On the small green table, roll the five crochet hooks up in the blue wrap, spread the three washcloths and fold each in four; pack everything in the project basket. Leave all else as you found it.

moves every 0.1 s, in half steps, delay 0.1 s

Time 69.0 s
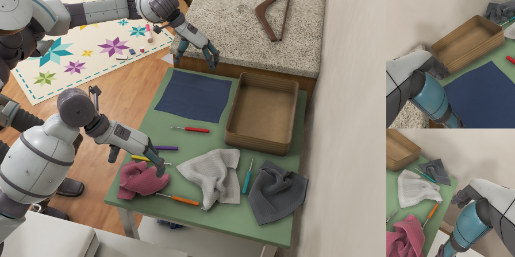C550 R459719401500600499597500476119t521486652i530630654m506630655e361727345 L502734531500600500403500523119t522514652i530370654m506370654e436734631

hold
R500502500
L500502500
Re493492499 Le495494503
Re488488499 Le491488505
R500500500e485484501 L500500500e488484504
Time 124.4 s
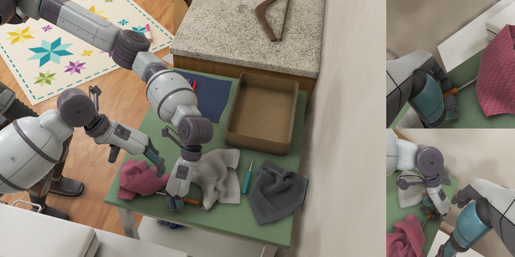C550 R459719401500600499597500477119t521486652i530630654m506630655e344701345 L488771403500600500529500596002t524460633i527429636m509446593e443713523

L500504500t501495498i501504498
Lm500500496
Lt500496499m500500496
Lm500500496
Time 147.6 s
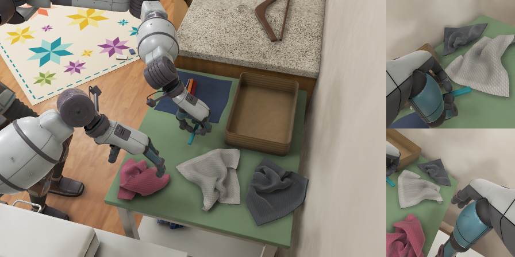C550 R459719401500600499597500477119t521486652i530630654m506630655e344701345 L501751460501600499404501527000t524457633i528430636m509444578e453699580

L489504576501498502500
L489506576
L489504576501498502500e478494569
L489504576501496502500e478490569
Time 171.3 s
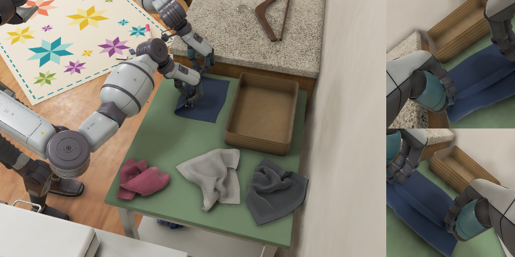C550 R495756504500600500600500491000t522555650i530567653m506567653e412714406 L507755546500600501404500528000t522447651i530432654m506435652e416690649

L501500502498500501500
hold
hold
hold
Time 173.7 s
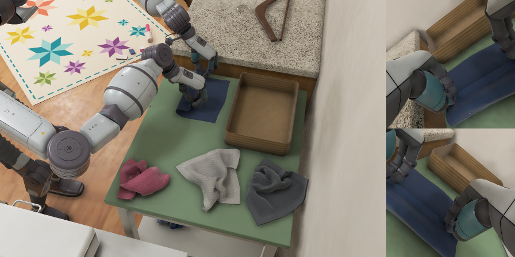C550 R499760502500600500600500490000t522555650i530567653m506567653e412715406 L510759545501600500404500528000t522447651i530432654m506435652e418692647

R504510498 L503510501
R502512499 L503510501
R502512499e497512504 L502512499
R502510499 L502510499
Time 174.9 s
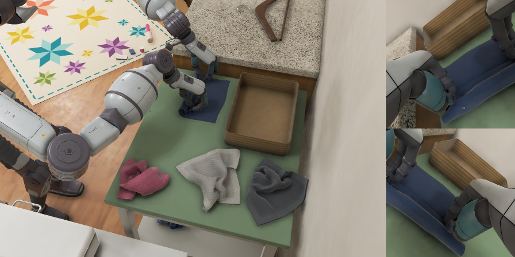C550 R499765502500600500600500490000t522555650i530567653m506567653e411718407 L510764545501600500404501528000t522447651i530432654m506435652e418694646

hold
hold
hold
hold
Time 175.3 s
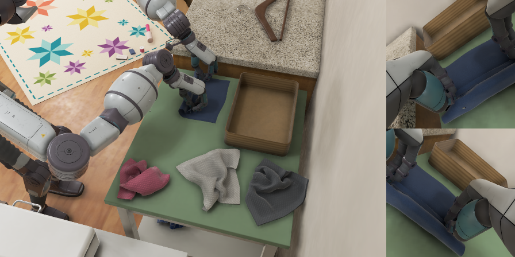C550 R499765502500600500600500490000t522555650i530567653m506567653e411718407 L510764545501600500404501528000t522447651i530432654m506435652e418694646

hold
hold
hold
hold
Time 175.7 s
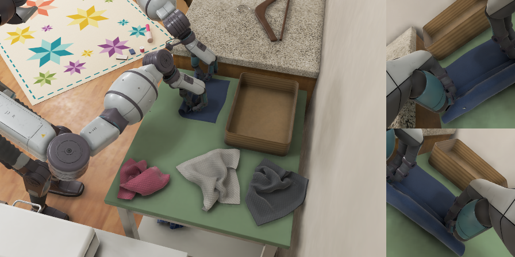C550 R499765502500600500600500490000t522555650i530567653m506567653e411718407 L510764545501600500404501528000t522447651i530432654m506435652e418694646

Rt502507497i500493497m500498499
Rt500495501i500501500m500504501
Rt500486503i500508501m499508502
Rt500485503i500508501m499509502
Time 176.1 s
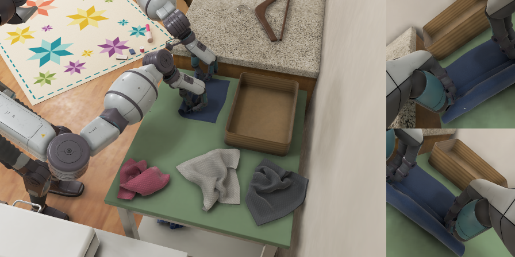C550 R499765502500600500600500490000t521554650i530568653m506568653e411718407 L510764545501600500404501528000t522447651i530432654m506435652e418694646

Ri500507501
Rt500496501m500502500
hold
hold
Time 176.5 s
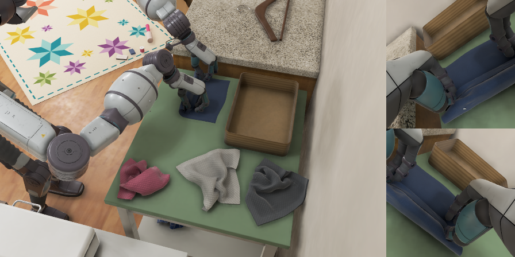C550 R499765502500600500600500490016t521540653i530576654m505576655e411718407 L510765545501600500404501528000t522447651i530432654m506435652e418694646

R500498500
hold
R500498500
hold
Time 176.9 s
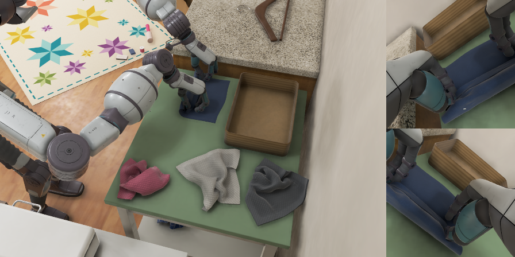C550 R499765502500600500600500490016t521540653i530576654m506576654e411718407 L510765545501600500404501528000t522447651i530432654m506435652e418694646

R500498500
hold
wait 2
R502494499
R504488498500498500500
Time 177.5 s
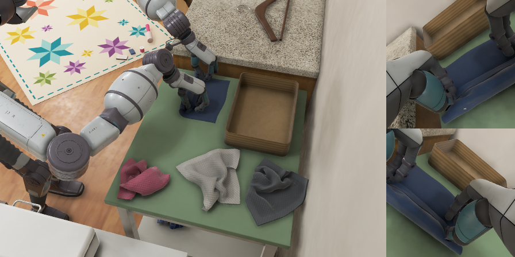C550 R499765502500600500600500490016t521540653i530576654m506576654e411718407 L510765545501600500404501528000t522447651i530432654m506435652e418694646

R503480496
R502476495
R502474492
R501474488
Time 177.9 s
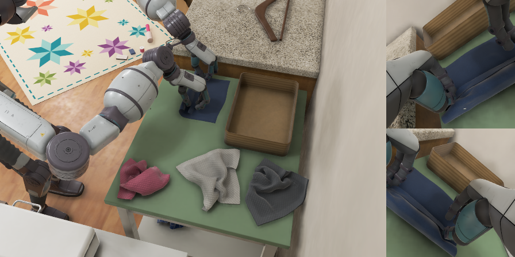C550 R500760501500600500600500491016t521540653i530576654m506576654e412716406 L510765545501600500404501528000t522447651i530432654m506435652e418694646

R498474488
R497474486
R497478486
R497480486
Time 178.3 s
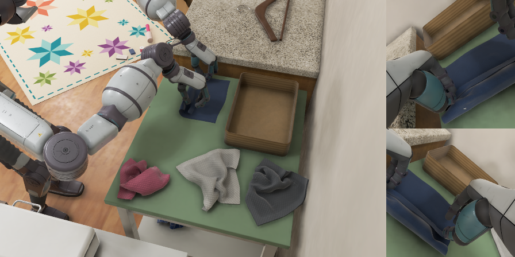C550 R499755498500600500600500491016t521540653i530576654m506576654e412713403 L510765545501600500404501528000t522447651i530432654m506435652e418694646

R498482488
R500486491
R500494496
R499498498
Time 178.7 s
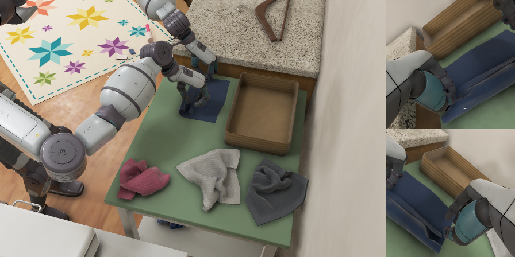C550 R499751496500600500600500491016t521540653i530576654m506576654e411711401 L510765545501600500404501528000t522447651i530432654m506435652e418694646

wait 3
L500498500t501492497i500508497m501499500
Lt500504501i500499500m500493502
L500498500499498503500t500513503i500493501m500489503
Lt500514503i500492501
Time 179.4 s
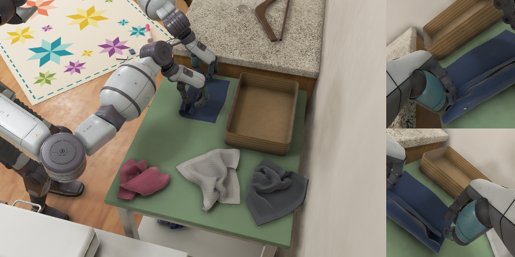C550 R499751495500600500600500491016t521540653i530576654m506576654e411711401 L510764545501600500404501528000t522447651i530432654m506433652e418694646

L500498500500500500500i500493501m500495501
L500498500
L500498500t500501500i500499500
hold
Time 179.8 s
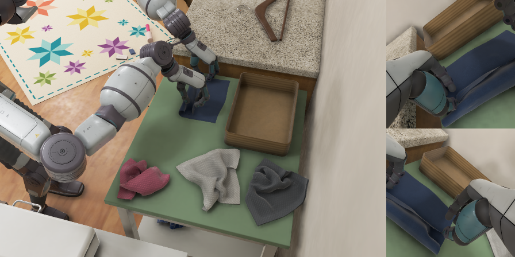C550 R499751495500600500600500491016t521540653i530576654m506576654e411711401 L510764545500600500404500528016t522460654i530423655m506424655e418694646

hold
hold
R499500498t500496500i500503500m500503500 L500496500
R497498495500498500500t500493500i500507500m500507500 L500492500
R496496488500496500500 L502486499
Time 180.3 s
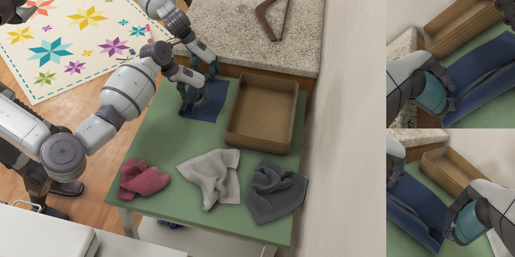C550 R499751495500600500600500492020t521538653i530578654m506578654e411711401 L510763545500600500404500528016t522460653i530423655m506424655e418693646

R494494480500494500500 L501482497
R492494477500494500500 L502476495
R490494476500494500500e482502475 L498474492t500501500i500499500m500499500
R489494474500492500500 L494476489t500505500i500496500m500495500
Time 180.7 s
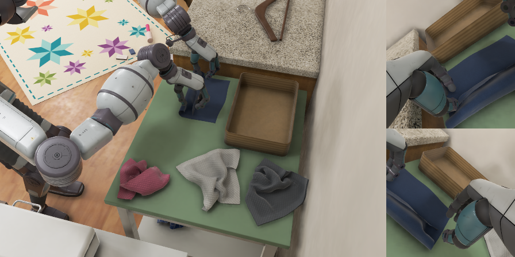C550 R497750492500600500600500495029t521533653i530583654m506583654e409710397 L511760545500600500404500528016t522460653i530423655m506424655e418692646

R489494472500492500500 L488480486t500508500i500492500m500492500
R490492473500492500500 L483484482t500510500i500490500m500490500
R491492475500492500500 L482488480t500511500i500489500m500489500
R490492473501492502500 L484490479t500511500i500489500m500489500
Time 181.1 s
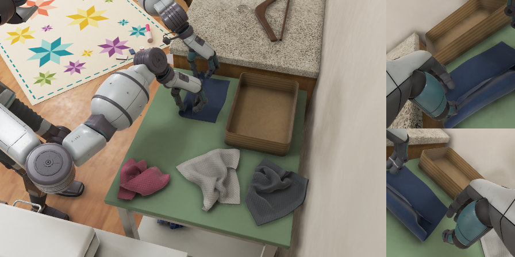C550 R495749486501600500600499502030t521533653i530583654m506583654e405710391 L508755541500600500404500528035t522469653i530414655m506414655e419691646

R490494473501492502500 L484492479t500512500i500489500m500489500
R490492473500492500500 L484492479t500512500i500489500m500489500
R490494473500492500500 L483494477t500512500i500489500m500489500e510494493
R490492473500492500500 L484496474m500492500
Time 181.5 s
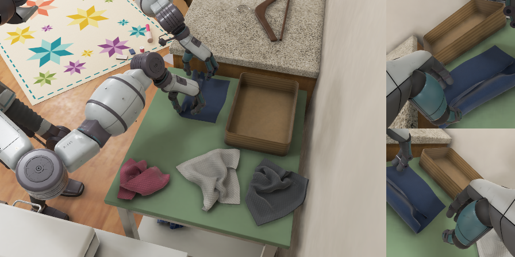C550 R493747480500600499600500508030t521533653i530583654m506583654e401708385 L505753537500600500404500528063t521484654i530400655m506400655e420692645

R490494473500492500500 L486498474
R490492473500494500500 L487500475
R491492475501494502500 L487500475
R491492475501492502500 L487500475
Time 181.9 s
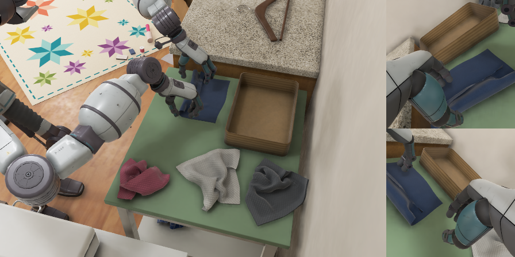C550 R491746474501600499599500513030t521533653i530583654m506583654e397707380 L501753532500600500404500528075t521490654i530394655m506394655e423692642

R490494473500492500500 L486500474
R491496475500494500500 L487500475
R491494480500494500500 L490500481
R495496487 L493500488
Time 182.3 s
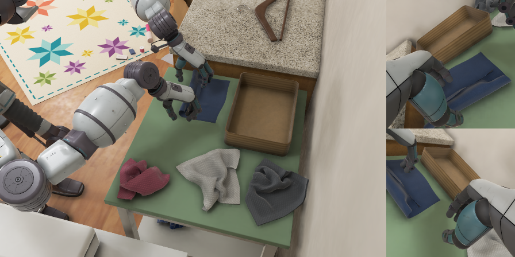C550 R489744469501600500598500518030t521533653i530583654m506583654e393705375 L499753526500600500404500528075t521490654i530394655m506394655e425693640

R498498492501496502500 L496502493
L498500496
R499500498500500500500 L499500498
hold
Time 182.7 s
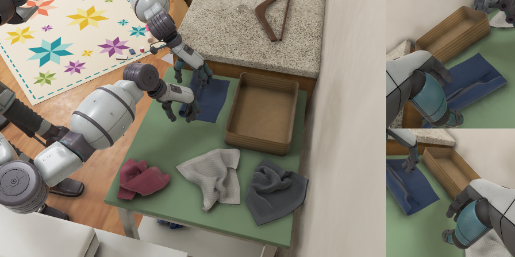C550 R488744468500600500598500520030t521533653i530583654m506583654e392705373 L498753525500600500404500528075t521490654i530394655m506394655e426694639

R500500500
Rt500502500i500499500m500498500 Lt500497500i500502500m500502500
R504502503t500504500i500495500m500495500 L504500503t500494500i500505500m500505500
R506504508500502500500t500504500 L509502504t500491500i500508500m500509500
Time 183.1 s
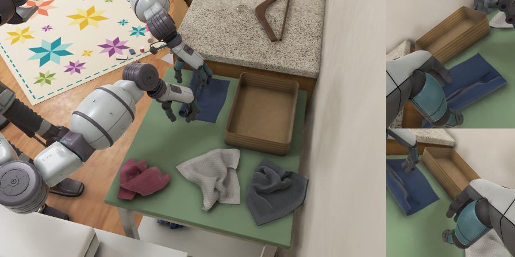C550 R488744468500600500598500520028t521534653i530583654m506582654e392705373 L498753525500600500404500528073t521488654i530395655m506395655e426694638

R515506515500504500500i500499500m500499500 L517502507t500490500i500510500m500510500
R520508521500506500500t501509498i500496499m500498499 L524500510t500490500i500511500m500511500
R525510525500508500500t500501500i500499500m500499500 L530500514t500490500i500511500m500511500
R527512529500508500500t500505499i500496499m500498500 L534500513t500491500i500511500m500511500e504492498
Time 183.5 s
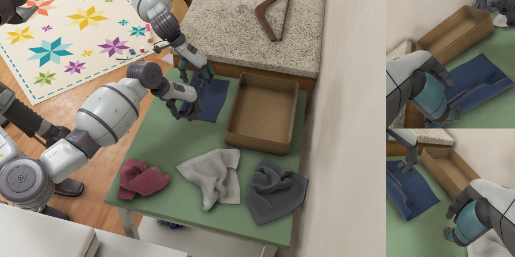C550 R492745471500600500599500517017t522541652i530578654m506578654e395705376 L502753527500600500404500528048t522477654i530408655m506408655e426694638

R529510530500508500500t499496501i500501501m500500501 L537500514t500490500i500511500m500511500e504492498
R529510530499508498500 L537498514t500490500i500506500m500506500e504494498
R529512530499508498500m500501500 L535502515t500496500i500505500m500505500
R528512531500508500500 L535500515t500496500
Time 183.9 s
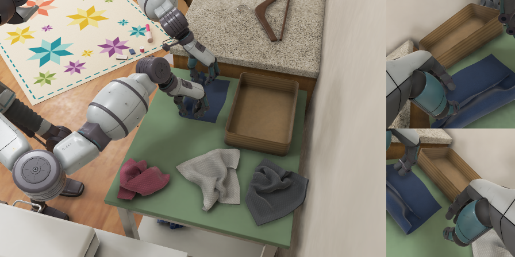C550 R498748477500600500599500511019t521538653i530578655m506578655e401707383 L510753530500600500404500528025t522465654i530419655m506419655e427692638

R528512531500510500500 L535500515t500496498i500505499m500503499
R529512530499510498500 L535500515t500498500i500501500m500501500
R529512530499508498500 L535502515500498500500
R529512530499508498500 L535500515
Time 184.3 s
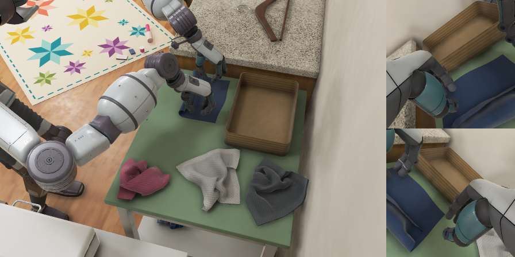C550 R504750484500600500600500504020t521538653i530578655m506578654e406708392 L517753533499600500404499528019t522462653i530423655m506422655e428692637

R529512530500510500500 L535502515
R527514529500510500500 L534504513
R526520527 L533510512
R526526523499504498500 L530518509e505500493
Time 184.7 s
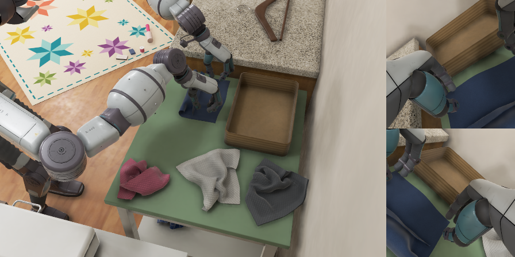C550 R509753489499600500600501498020t521538653i530578655m506578654e412709400 L524754536499600500404499527020t522462654i530422655m506422655e429693635

R523530517e507520530 L524526507
R519534515e503522523 L520530503
R515536510 L514532501
R514528509 L510528502
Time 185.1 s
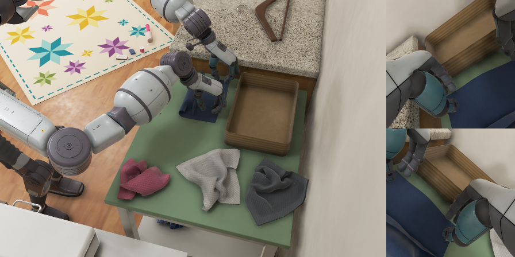C550 R514759493499600500600501496020t521538653i530578655m506578654e414712407 L529759537499600500404499527020t522462654i530422655m506422655e430694633

R510520506 L507518501
R505512504 L504510500
L503504501
R500502500
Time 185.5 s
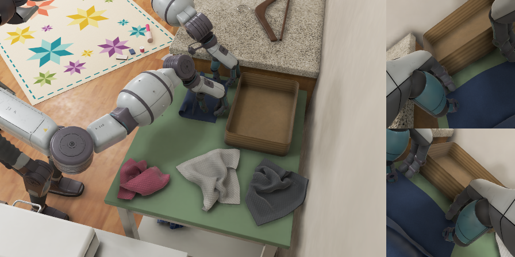C550 R516764495500600499600500496020t521538653i530578655m506578654e414714409 L531763537499600500404499527020t522462654i530422655m506422655e431696632

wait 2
Rt500501500i500499500m500499500 Lt500499500i500501500
R500504500 L498504501
R500508500502500499500 L496508502m500500499
R500510500 L496510500500498500500
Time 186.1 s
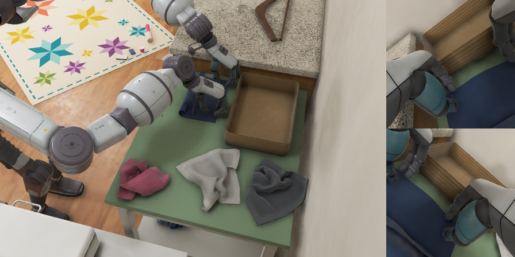C550 R516764495500600499600500496020t521538653i530578655m506578654e414714409 L531763537500600500404500527019t522462654i530423655m506422655e431696632

R499508498 L496508500m500501500
R500504500500502500500
R500502500 L500502500
hold
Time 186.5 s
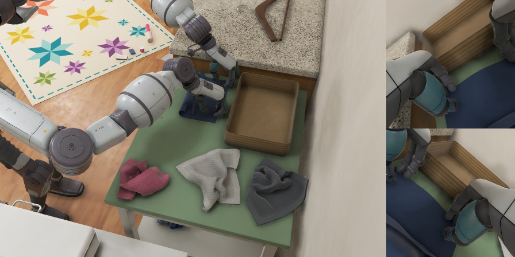C550 R516766495500600500600500496019t521539653i530577655m506578654e414715409 L530765537500600500403500526018t522462654i530423655m506423654e430697632

hold
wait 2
R500502500 L500504500
R500504500 L500506500
R500506500 L500506500
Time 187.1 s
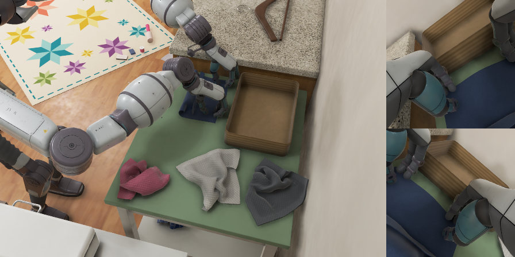C550 R516766495500600500600500495019t521539653i530577655m506578654e414715409 L530765537500600500404500526018t522462654i530423655m506423654e430697632

R500506500 L500508500
R500508500 Lt499500499i500499500
Ri500500499
Rt500499500
hold
Lm500499500
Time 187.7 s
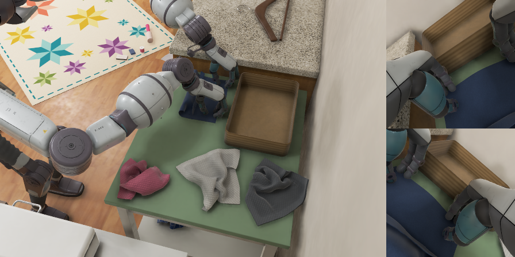C550 R516766495500600500600500495018t521539653i530577654m506578654e414716409 L530765537500600500403500526018t521462653i530423654m506423654e430697632

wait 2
Rt500501500i500499500m500498500 Lt500498500i500501500m500502500
Rt500502500i500501500m500499500 Lt501497499i500502499m500501499
Rt501508498i500496499m500498499 Lt501490498i500507498m500503499
Rt502515496i500492498m500496499 Lt502484496i500510497m500505498
Rt502516495i500490497m500495498 Lt501486496i500509498
L501506502m500504499
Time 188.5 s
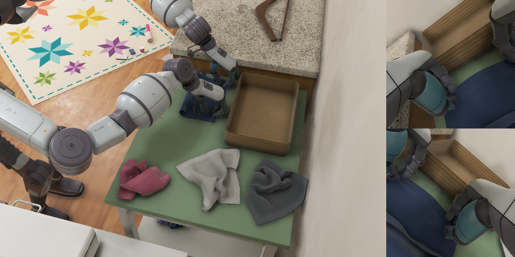C550 R516767495500600500600500495008t522546651i530574653m506575653e414716409 L530766537500600500404500526004t522453651i530430653m506426653e430697632

R500504500t500505498i500496499m500497499 Lt500495498i500504499
R500504500t500504499 Lm500502500
R502506499 L500506500t500497499
Ri500497499 Lt500498500i499503499
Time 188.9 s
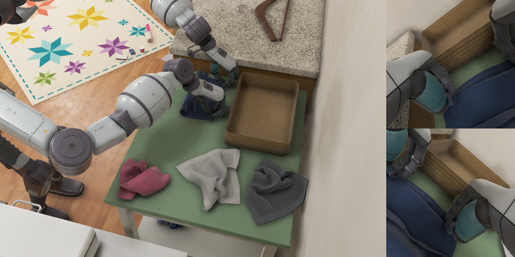C550 R516767495500600500600500495000t523554649i530569652m506570652e414716409 L530766537500600500404500526000t522446649i530433652m506430652e430697632

R500506500t500501500i500498500m500500501 L501508502t500500501i499502500m500500501
Rt500500501i500499500 Lt500501501i500501500
Rt501504499i499497499m500499500 Lt501496499i500504499m500501500
Rt501506499i499495499m500498500 L501508502t501495499i500505499m500502500
Rt501506498m500498500 Lt501494498i500506498
R502508499i500495499m500498500 Lt501493497m500502499
Rt502507498i500494498m500498500 Lt501492497i500507498m500502499
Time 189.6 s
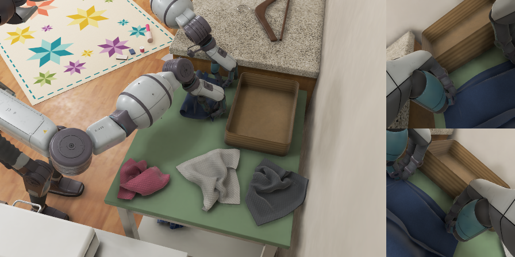C550 R516767495501600500600499495000t521555650i529568653m506568652e413716409 L530766537500600500404500526000t522446650i530434653m506432653e430698632

hold
R500508500m500498500
Rt502508497i500493498 L500508500
Lm500501500
hold
R500508500m500498499
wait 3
R500504500 L499504503
R498498501 L499500503
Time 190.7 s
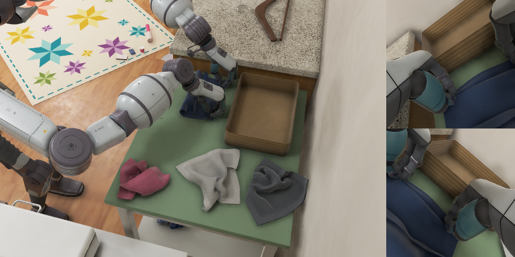C550 R516767495501600500600499495000t521555650i530567653m506565652e413716409 L530766537500600500403500526000t521447650i530434653m506434652e430697632

R498492501 L496492502
R498484501 L495484503
R496480502 L494480501i499507497
R494480501499498503500t502508497 L492482502
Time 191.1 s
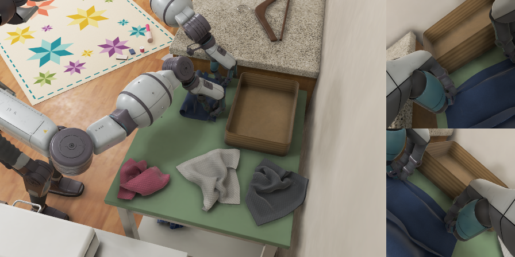C550 R516765495500600500600500495000t521555650i530568653m506565652e414715409 L529764538500600500403500526000t521446650i530434653m506434652e430697633

R492482502 L492484502
R494486501t500494503i500501501m500501502 L492486502t501507503i500499501m500499502
R495494503500500500500t500496503i500499501m500499502 Lt501505503i500501501m500501502
hold
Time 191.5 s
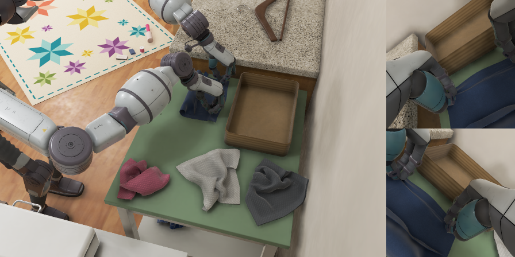C550 R514761495499600500600501496000t521553651i530568654m506566653e414713408 L528760538500600500404500526000t520449651i530433654m506434653e429695634

Rt501500501i500496500 Lt501499502i500503501
Rt501502500i500499500 Lt501497500i500502500
Rt501500500i500501500m500502500 Lt501499500i500499500m500498500
R500502500t501493500i500507500m500509500 L500502500t500507500i500490501m500492501
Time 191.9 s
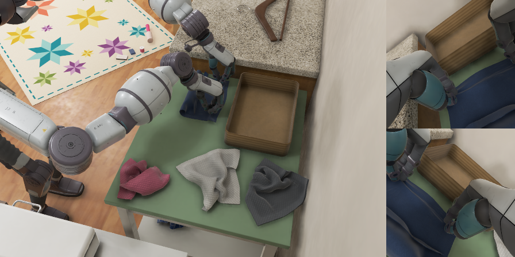C550 R514761495499600500600501496000t521551653i530567655m506564654e414713408 L528760538500600500404500526000t521450654i530434655m506435654e429695634

R502504499t500485500i500512500m500514500 L502504499t500514500i500491499m500485501
R502506499t500485500i500513500m500515500 L504506498t500514500i500485500m500486500
R504508498 L504508498i500491499
R502508499 L504508498
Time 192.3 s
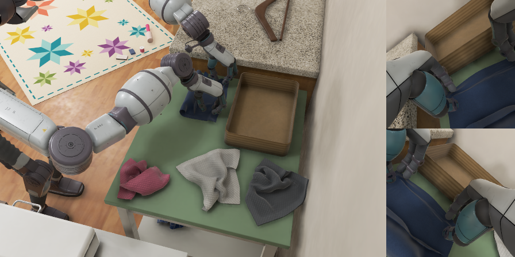C550 R514762495499600500600501496022t521537653i530580654m506580654e414713408 L528761538500600500404500526022t521463653i530421655m506420654e429696634

R503508501501500497500t500498500 L502508499t500502500
R503506501 L502508499
R502508499 L502508499
R500508500 L503508501
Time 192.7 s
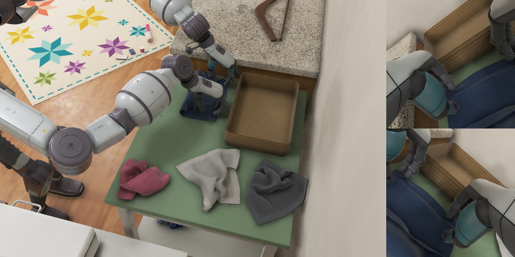C550 R515764495500600500600500496027t521534653i530582655m506582654e414714408 L528763538500600500404500526027t521466653i530418654m506419654e429697633

R500508500 L503508501
R502508499 L502508499
R502506499 L502506499
R500506500 L500506500
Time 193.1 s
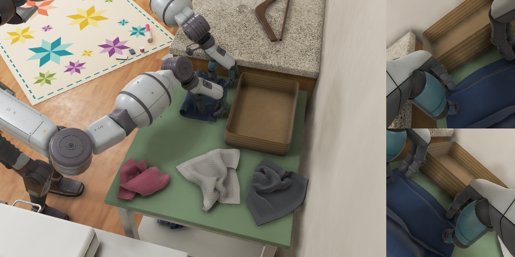C550 R515765495500600500600500496027t521534653i530582655m506582654e414715408 L529764538500600500404500526027t521466653i530418654m506419654e430697633

hold
hold
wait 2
R500504500 L500504500
R500506500 L500506500
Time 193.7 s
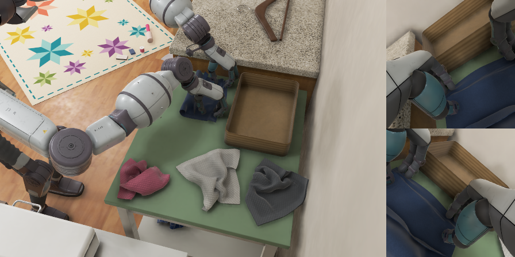C550 R515766495500600500600500496027t521534653i530582655m506582654e413715408 L529765538500600500404500526027t521466653i530418654m506419654e429698633

R500508500 L500508500
R500506500 L500508500
R500508500
hold
